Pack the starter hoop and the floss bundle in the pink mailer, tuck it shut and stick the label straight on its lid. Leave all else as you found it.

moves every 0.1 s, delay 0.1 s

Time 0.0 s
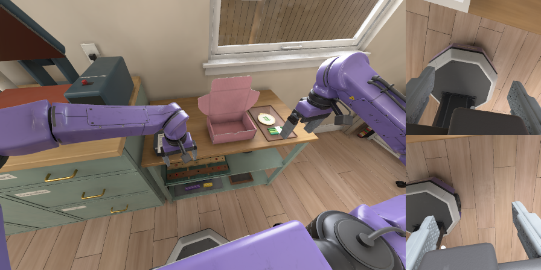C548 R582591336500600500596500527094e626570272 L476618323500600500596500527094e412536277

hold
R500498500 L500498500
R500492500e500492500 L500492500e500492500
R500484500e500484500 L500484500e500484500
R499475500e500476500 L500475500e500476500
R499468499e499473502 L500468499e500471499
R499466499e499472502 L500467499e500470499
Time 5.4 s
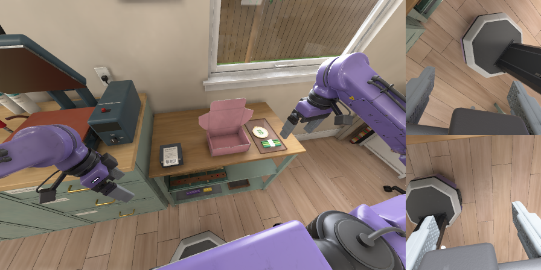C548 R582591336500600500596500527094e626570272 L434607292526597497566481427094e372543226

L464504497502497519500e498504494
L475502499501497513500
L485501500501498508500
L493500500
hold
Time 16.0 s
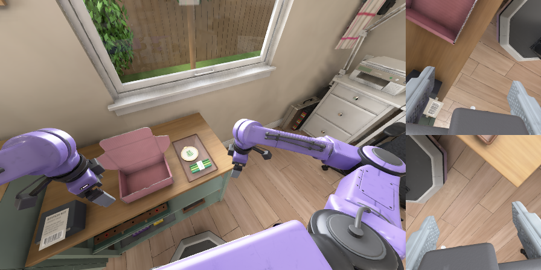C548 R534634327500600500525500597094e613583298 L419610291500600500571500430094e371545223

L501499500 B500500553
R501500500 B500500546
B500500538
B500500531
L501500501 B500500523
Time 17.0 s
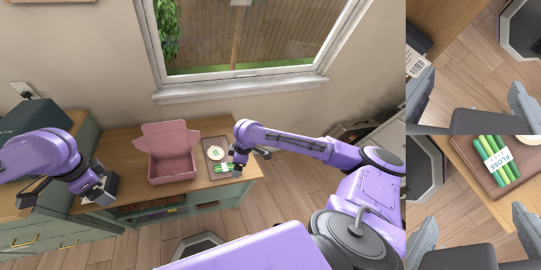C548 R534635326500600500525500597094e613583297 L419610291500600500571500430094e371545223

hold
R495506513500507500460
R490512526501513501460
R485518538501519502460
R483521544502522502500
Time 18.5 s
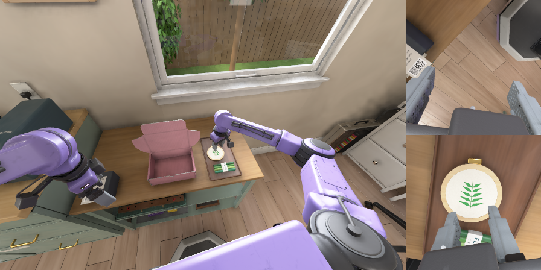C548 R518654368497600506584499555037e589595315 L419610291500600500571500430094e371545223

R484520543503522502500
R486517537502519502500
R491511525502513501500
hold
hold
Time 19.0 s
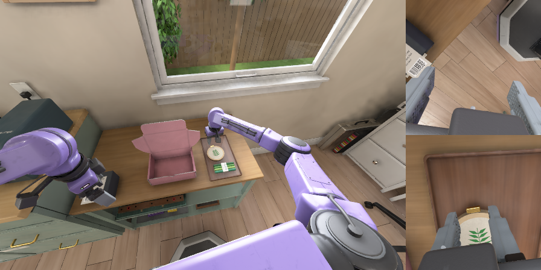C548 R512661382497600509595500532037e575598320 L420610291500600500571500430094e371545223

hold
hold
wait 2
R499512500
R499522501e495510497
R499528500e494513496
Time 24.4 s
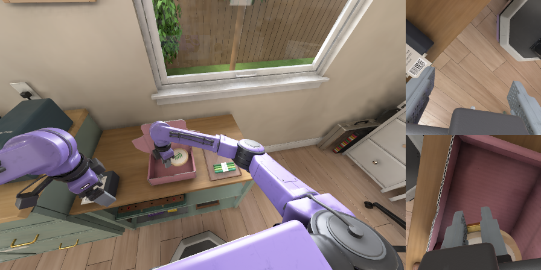C548 R453649337492599493437501578021e538600319 L420610291500600500571500430094e371545223

hold
R500513500
R500526501
R501540501e498518492
R501546501501500500500e497521490
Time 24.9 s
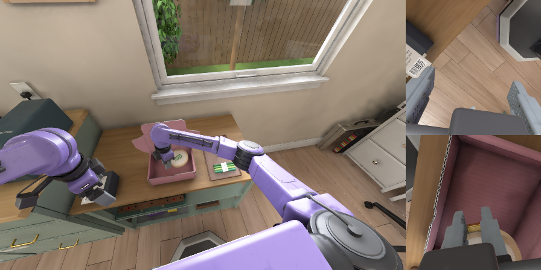C548 R452656337493599492437501578021e537603318 L419610291500600500571500430094e371545223

R500543501e497520490
R501536501e497515492
R501527500e498511494
R500520500
R500513500
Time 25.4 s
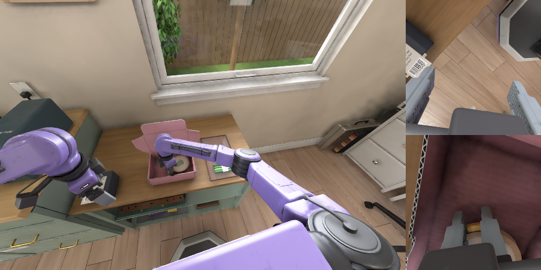C548 R453669337493599493437501578021e536608315 L419609291500600500571500430094e371545223

R500507500500500500513
hold
hold
hold
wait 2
R500482500
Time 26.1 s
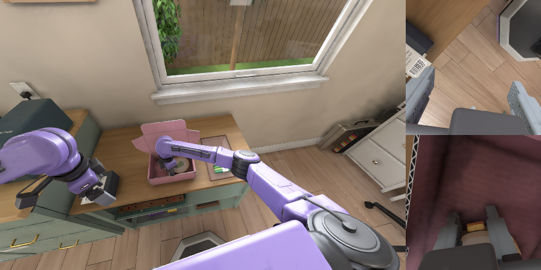C548 R453671337493600493437501578034e536609314 L419610291500600500571500430094e371545223

R501464500e505487508
R503445501e508480512
R510439501500502500534e512477515
R527446504500505499500e528479516
R545459505500509498500e544484515
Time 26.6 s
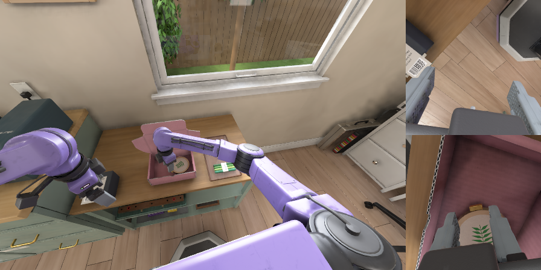C548 R454655337492600494438500578055e538604317 L420610291500600500571500430094e371545223

R561474507501512497500e556488512
R570485508501513497500e564491507
R573495508501514497500e567495500
R574502507500514497500e567497494
R574508506500514497500e565498489
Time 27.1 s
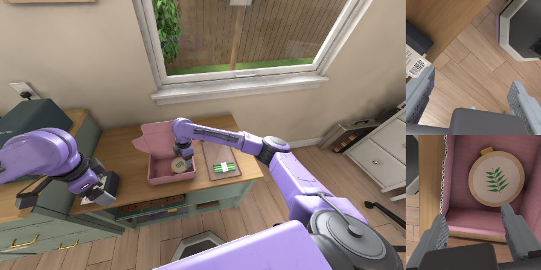C548 R481647341494600497453500588068e565600321 L419610291500600500571500430094e371545223

R574513505500514497500e564499484
R573518505500515497500e562500479
R572522504500515497500e558500475
R571525503501515497500e554497473
R569526503501514496500e550497471
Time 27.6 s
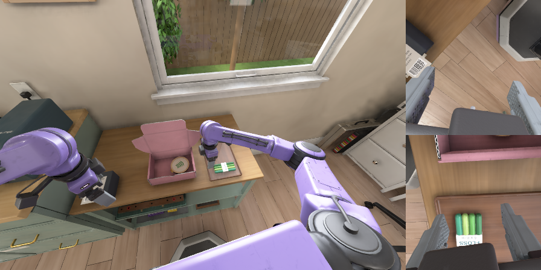C548 R509654343497600499472500596068e589599313 L419610291500600500571500430094e371545223

R561524502501512497500
R549519502500509498500
R532512501500506498500
hold
hold
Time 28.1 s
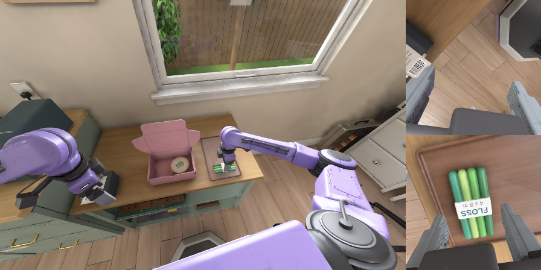C548 R527660344500600500484500599068e601598305 L419610291500600500571500430094e371545223

hold
hold
hold
R500513501
R500525501
R500532501e496514497
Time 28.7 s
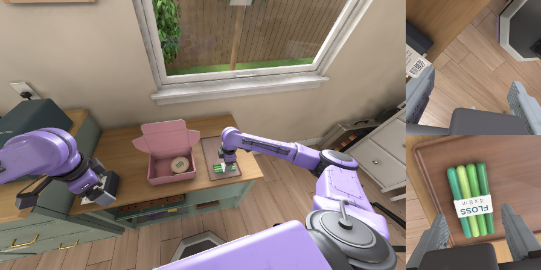C548 R528664344500600500484500599068e601598305 L419610291500600500571500430094e371545223

R500528500
R500519500
hold
R500504500
hold
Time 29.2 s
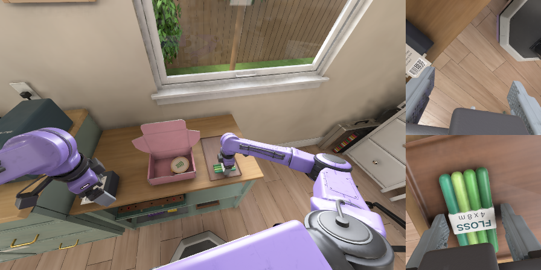C548 R528671344500600500484500599068e600602304 L419610291500600500571500430094e371545223

hold
R500500500501500500468
hold
hold
hold
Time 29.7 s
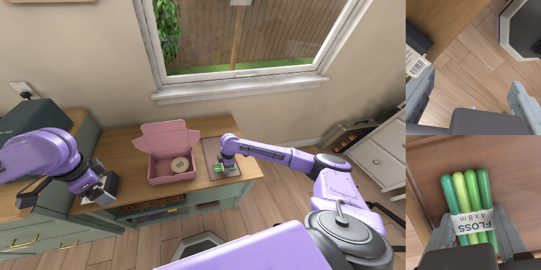C548 R528671344500600501484499599045e600602304 L419610291500600500571500430094e371545223

hold
hold
R499482499
R497464499500502500500
R487450499500508500500e498485509
R476448498499515500500e488486516
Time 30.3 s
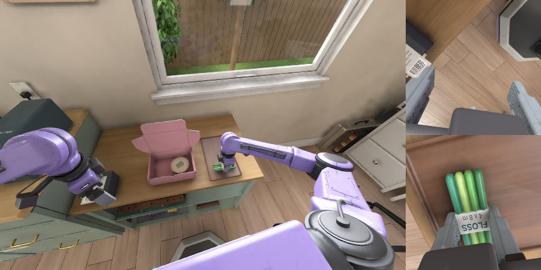C548 R527667344500600501484499599038e601600305 L419610291500600500571500430094e371545223

R466455497499521500500e479491520
R461463497499524500500e473492523
R457473498500525500500e467494524
R455481498500526500500e465495523
R452487498500526500500e461497522
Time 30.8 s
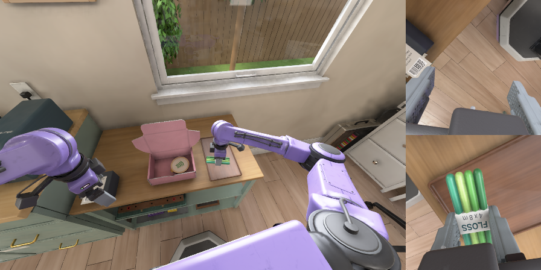C548 R515650343500600500511500599038e593596312 L419610291500600500571500430094e371545223

R451491499500526500500e458496521
R449494499500526500500e455497519
R449496499500526500500e453496517
R448498499500526500500e453496514
R448500500500526500500e452497511
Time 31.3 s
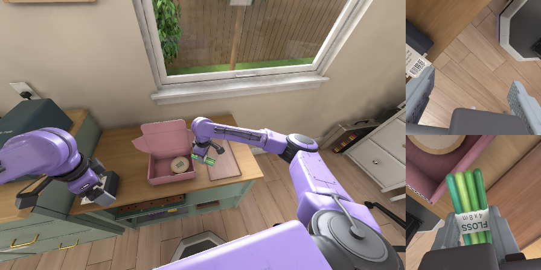C548 R496646343500600500545500589038e576594320 L419609291500600500571500430094e371545223

R447501500500526501500e451498508
R447502500500526501500e451498505
R447502499501526501500e449496503
R447503499501526500500e448495500
R447503499501526500500e447495497
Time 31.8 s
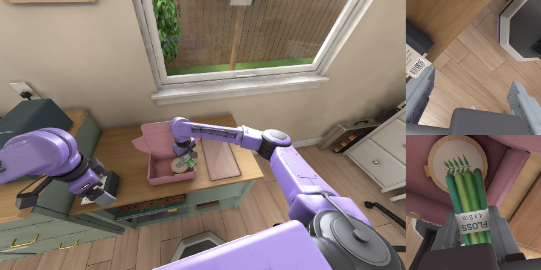C548 R475647342500600499574500568038e556593324 L419610291500600500571500430094e371545223

R447503500500526501500e446495494
R446503500500526501500e446496489
R447503500500525501500e446496485
R451503500501523501500e447496483
R457502500501521501500
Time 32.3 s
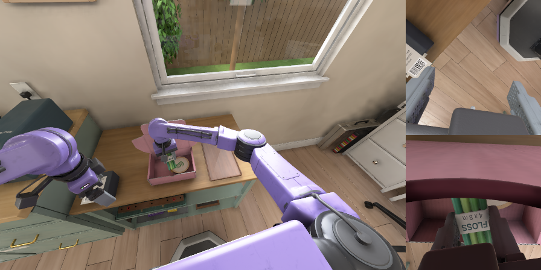C548 R452648342501600499594500534038e530590319 L419610291500600500571500430094e371545223

R471501500501514501500
R484501500501508501500
hold
hold
hold
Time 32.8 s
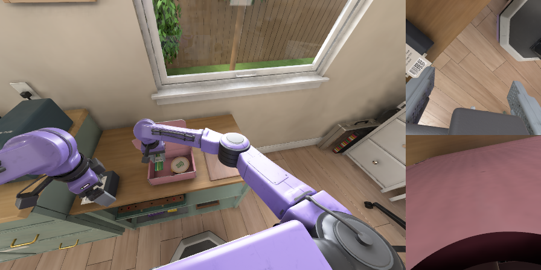C548 R442649342500600500598500519038e522589316 L419610291500600500571500430094e371545223

hold
R500513500
R500526501
R500541501e493518492
R499547501e490521489
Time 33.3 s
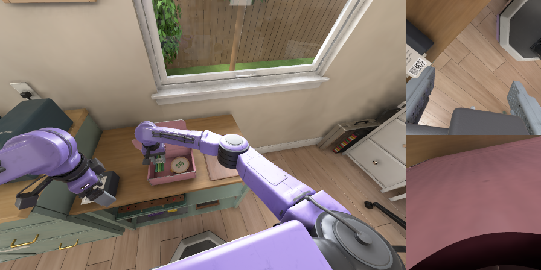C548 R442655343500600500598500519038e521592315 L419610291500600500571500430094e371545223

R500545500e490521488
R500537500e491517490
R500528500501500500500
R500521500
R500513500
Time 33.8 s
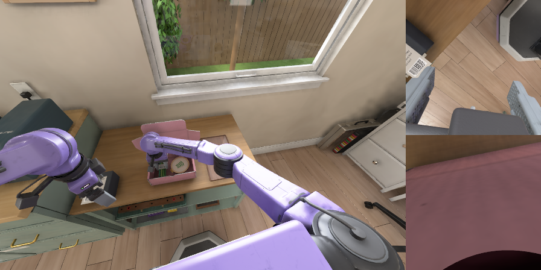C548 R442669343500600500598500519038e518598311 L419610291500600500571500430094e371545223

R500507500500500500519
hold
hold
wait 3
R501497500 L500497500
R501491500e500491500 L500491500e500491500
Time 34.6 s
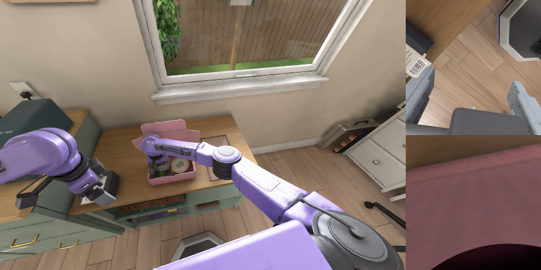C548 R442671342500600500598500519057e517599310 L419610291500600500571500430094e371545223

R501482501e499482499 L500482500e500482500
R500473500e499473499 L501473500e500473500
R500469500e500470500 L501469499e500470500
R500469499e500470500 L501469499e500470500
R500475500e499474499 L500475500e500474500
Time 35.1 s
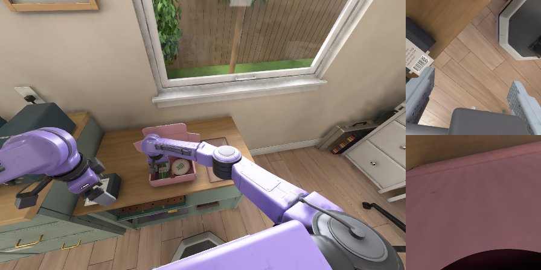C548 R442671343500600500598500519057e517599310 L420609291500600500571500430094e371545223

R500484500e499483499 L500484500e500482500
hold
hold
hold
hold
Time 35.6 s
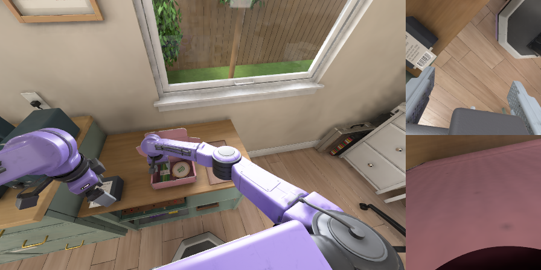C548 R442672343500600500598500519057e517599310 L420610291500600500571500430094e371545223

R501483500 L497505515502504497460
R500466500501498500503 L495511531503508494460
R500449501503492501500 L492517547504512492460
R500442500505486502500e519477519 L490521557505515490472
R501440500506481503500e521478518 L489523562507517489500
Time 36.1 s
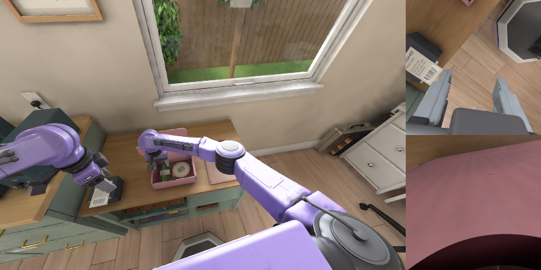C548 R442659343499600503597500525060e522593315 L417614303508600502563497423036e371546230

R501440500506479503500e518479515 L488523563508517488500
R500440500507478503500e517479512 L488523564508517488500
R499441500507477503500e515479510 L488523564508517488500
R499441499508477503500e513478509 L488524564508517488500
R500442500508477503500e512478508 L489524564508517488500
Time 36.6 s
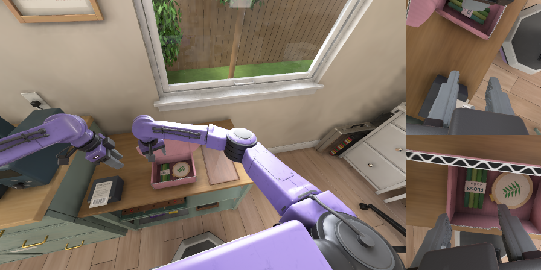C548 R442635343492599511585501553060e529585320 L413623328525597507543495410036e373552246

R500442500508477503500e510477507 L489523564508517488500
R499444500507477503500e509479505 L489522562508516489500
R499446501507477503500e507481504 L490520554507514490500
R498448503507478503500e506481503 L493516543506511492500
R498453504508478503500e505485503 L496510528504507495500
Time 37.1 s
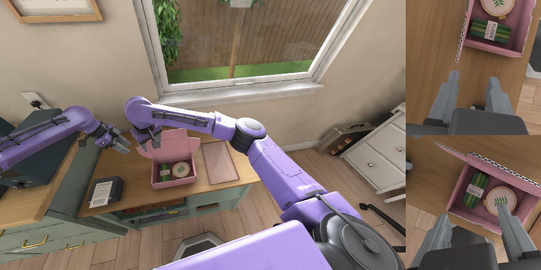C548 R442616343484597517566498575060e532579322 L409631349539592508524498403036e379561261

R498456506508478503500e503489502 L498505515503504497500
R498461509508477503500
R497466511508477503500
R496473515507477504500
R495479518507478504500
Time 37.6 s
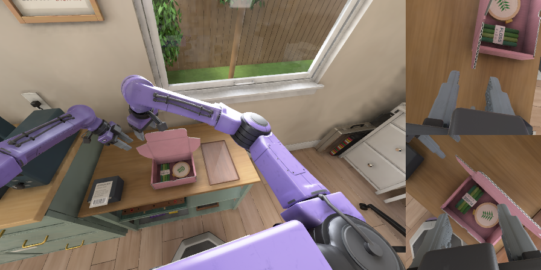C548 R440598347473594521537490592060e534574323 L408633354543590508519500402036e382566268

R495488523507478504500e501507501
R494497527508478504500e499513500 Le499502499
R493509533508477504500e497518499
R492518538508477504500e495519498
R492527542508477504500e494520497
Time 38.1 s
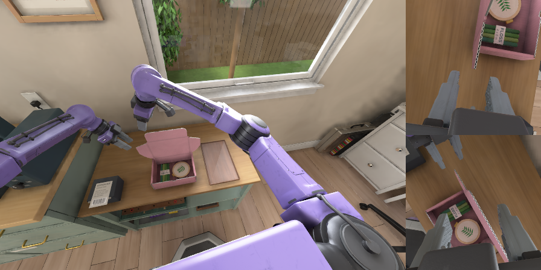C548 R438597358462590519508482598060e533578322 L408633354543590509519500402036e382566267

R492531543508478504500e492517496
R492529540508480504500e489514495
R493525534507484503500
R496517523505489502500
hold
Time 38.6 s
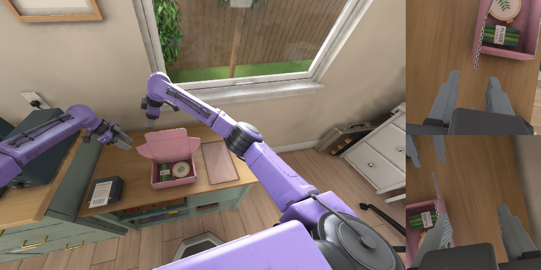C548 R435607372453587516484474595060e529582320 L408633354543590508519500402036e382566267

hold
hold
hold
hold
R499508499 L505509500
R499515499 L509519500
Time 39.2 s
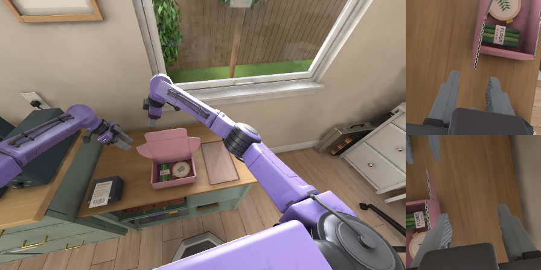C548 R435608374453587516482472594060e529582320 L408633354543590508519500402036e382566267

R500521499 L512525501
R500521499500500501500 L512525501
R501515499 L511523502
R500508499 L510520501
L507514501
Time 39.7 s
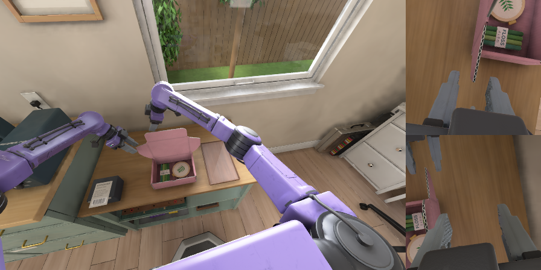C548 R434615373452586516482472594060e530586320 L412643354543590508519500402036e384569269

L504507501500499500500
L502503500
hold
hold
L500499500500500500464
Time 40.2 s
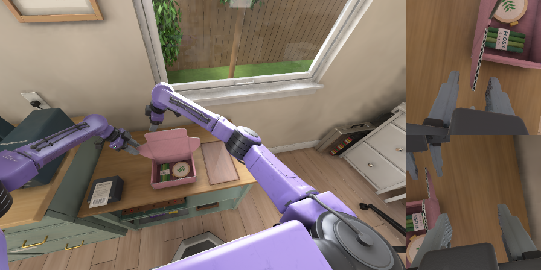C548 R434616373452586516482472594060e530586320 L414645355543590508520500402036e384570270

hold
hold
L500500500
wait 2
R503499488495499498500e499503499
R506500476489499497500
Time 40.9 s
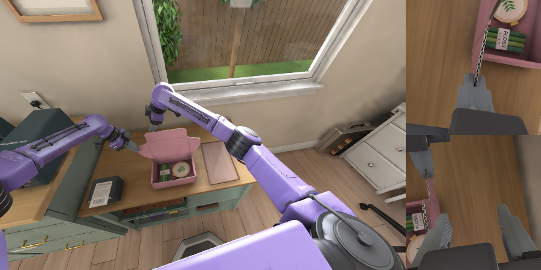C548 R434616373452586516482472594060e530586320 L413645355543590508519500402002e384570270

R508505466484499497500
R508512465483500497500
R507520467484500497500
R506527471486500497500e504517497
R505535478490500497500e504520496
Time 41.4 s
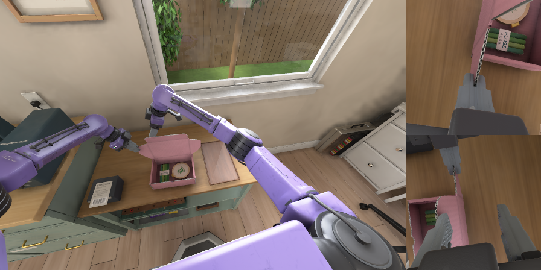C548 R437619361455589499481492598059e532590321 L414645355543590509518501402002e384570270

R504539485493499498487e503522495
R503542493e503520495
R502542498499500499494e501519495
R501540500500500499500e501517495
R501536500e501515495
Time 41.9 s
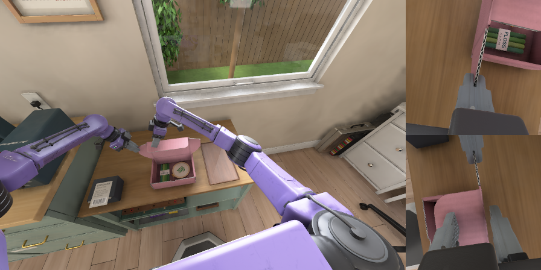C548 R438631356456589491481500598041e533596319 L413645355543590509519500402002e384570270

R501527499
R501516501501500500472
R499507505
R498505507
R498505507500500499497
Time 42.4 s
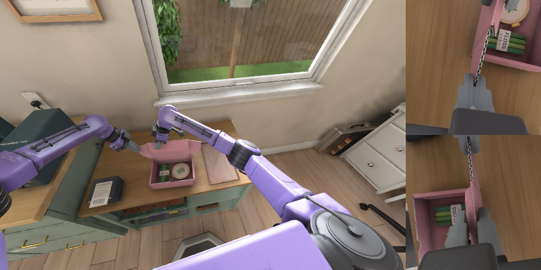C548 R438640357456590491481500598015e533600318 L414645355543590509518501402002e384570270

hold
hold
L499500500
hold
R499502501501499500500
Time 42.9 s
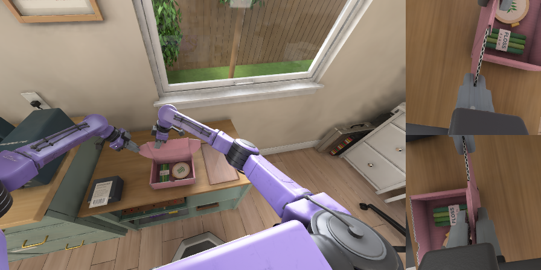C548 R438640358457590491481501598012e531598318 L413645355543590509519500402002e384570270

hold
hold
R500502501
hold
R500500500500500500500 L500500500500500500500
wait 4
R500501497501500500516
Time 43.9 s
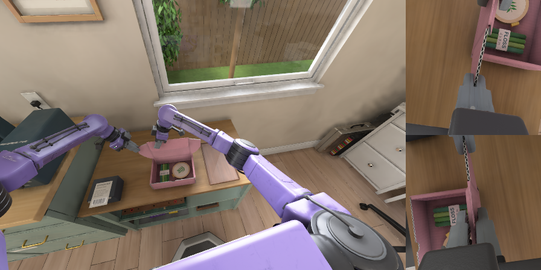C548 R438640358457590491480501598012e531598318 L413645355543590509519500402002e384570270

R501502493501500500532
R501502490
R502499490501500500505
R502484491
R503468494500500500492e506491505
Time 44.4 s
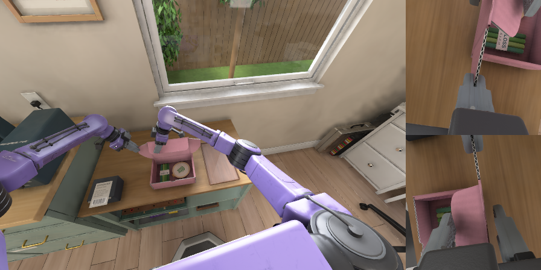C548 R438640355457590492480500598049e534600318 L413645355543590509519500402002e384570270

R510456500e509485508
R520453507e514483510
R537464511500500500500e530491510
R552479515e543499509
R562491516e551506506
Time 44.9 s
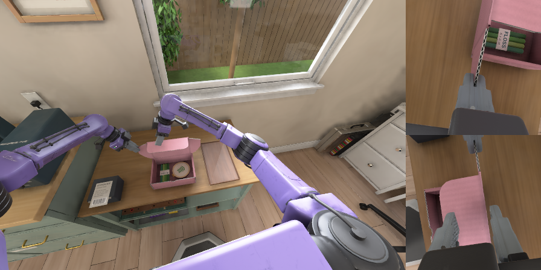C548 R448625357457590492481499598041e543595322 L414645355543590509519500402002e384570270

R567497517e554507503
R568498517e553506500
R569499517e556499498
R568500517e555494496
R568503517499500500496e552494494
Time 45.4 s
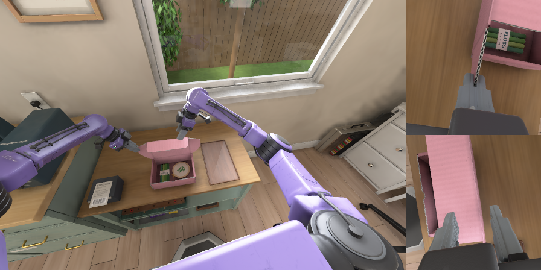C548 R474624364457590492481499598041e564597322 L413645355543590509519500402002e384570270

R564513518e545501490
R557524517e538503489
R545530515e529502491
R532530512
R519522507
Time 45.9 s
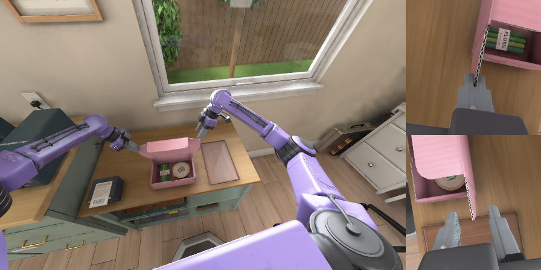C548 R495632370456590492481500598037e579597318 L413645355543590509519500402002e384570270

R509513504
hold
hold
hold
hold
R498507495501501499500
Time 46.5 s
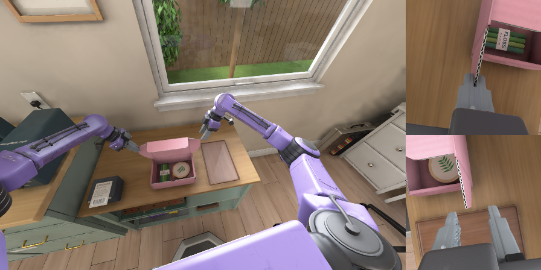C548 R497635371457590492481500598037e580597318 L413645355543590509519500402002e384570270

R496513492501502499500
R493519491
R492521494
R491520496
R491518498
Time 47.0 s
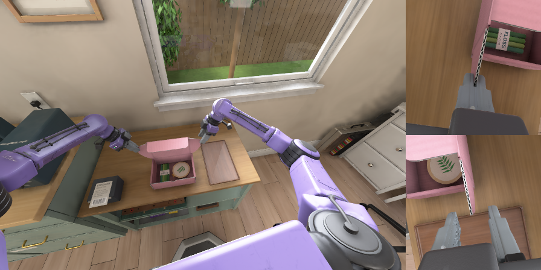C548 R495641369457590493483499598037e581599317 L413645355543590509519500402002e384570270

R494512499
R497507499
Re498505499
hold
hold
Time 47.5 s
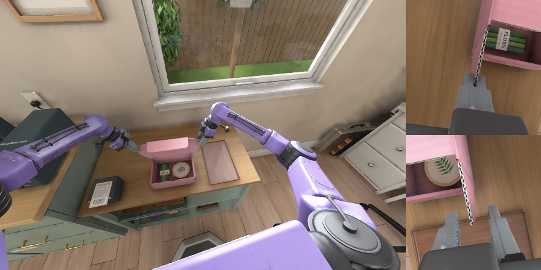C548 R493645368457590493483500598037e579602317 L413644355543590509519500402002e384570270

R500500500500500500462
R500500500
hold
hold
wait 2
R500500497500508500500 L501500497500492500500
